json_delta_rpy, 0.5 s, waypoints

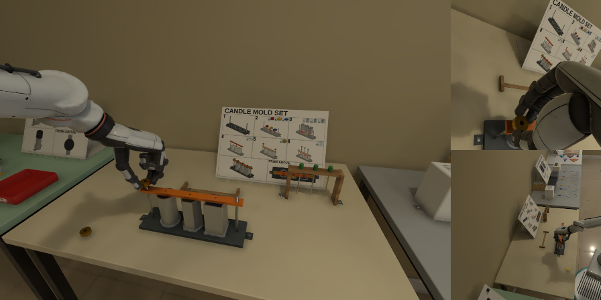R 468 127 157, 0 0 -100, 98 -22 0, 20, tips 20 42 177, 33 84 178, 9 83 178, -15 61 79, -31 59 72. Base. Camera 157 -332 495, 77 46 -44, 51 -86 -2

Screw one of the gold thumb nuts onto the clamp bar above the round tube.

{"arm": {"position": {"x": -1.0, "y": -0.4, "z": -8.1}, "rotation": {"roll": 0.0, "pitch": 0.0, "yaw": -7.5}, "grip": 0.04, "thumb": {"thumb_x": 0.5, "thumb_y": 13.9, "thumb_z": -3.4}, "index": {"index_x": -0.4, "index_y": -5.3, "index_z": -1.6}, "middle": {"middle_x": -0.3, "middle_y": -7.6, "middle_z": -3.4}, "ring": {"ring_x": -0.4, "ring_y": 0.5, "ring_z": -0.4}, "little": {"little_x": 0.7, "little_y": -0.1, "little_z": 0.0}}}
